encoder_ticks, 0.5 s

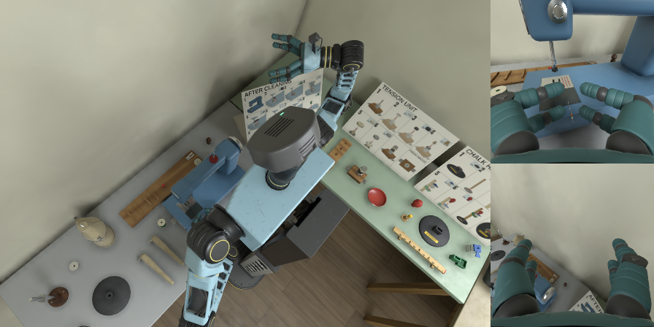R joints 12 61 66 141 -65 89 -79, 303 -266 619, 78 56 -28, 61 -79 10, 112, tips 19 -66 131, 19 66 131, -19 66 131, -19 -66 131. L joints -40 43 -52 109 64 56 37, 223 132 81, 95 -26 -19, -27 -96 0, 18, tips 19 17 109, 19 -17 109, -19 -17 109, -19 17 109. Torso joints 811. Base. Camera -2 308 1290, 18 -35 -92, -73 -68 12
2189,2743,2795,3658,1305,3056,1154,112,19,-66,131,19,66,131,-19,66,131,-19,-66,131,1589,2541,1458,3285,2779,2684,2463,18,19,17,109,19,-17,109,-19,-17,109,-19,17,109,811,0,0,2048

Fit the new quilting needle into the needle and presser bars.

2189,2742,2795,3659,1304,3056,1154,112,19,-66,131,19,66,131,-19,66,131,-19,-66,131,1592,2420,1453,3186,2760,2800,2466,17,19,17,109,19,-17,109,-19,-17,110,-19,17,109,811,0,0,2048
